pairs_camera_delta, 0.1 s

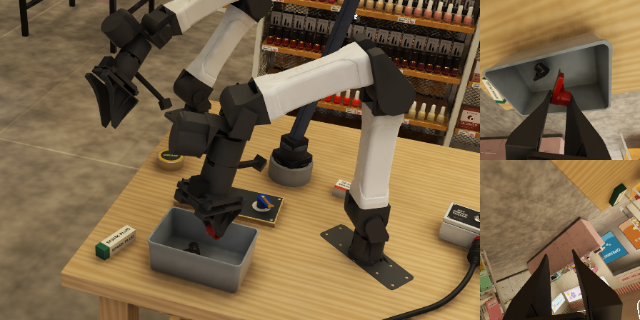R -285 -82 1477, -44 84 -33, 69 8 -72, 36. L -43 122 1210, -30 87 38, 68 47 -55, 26. Camera 828, 9 -85 -52

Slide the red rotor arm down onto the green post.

R: position x=+35 y=+2 z=-17 rotation rx=+0.6 ry=-2.6 rz=-9.0 | L: position x=-4 y=-29 z=-3 rotation rx=+2.0 ry=-4.3 rz=+1.7 grip=-10
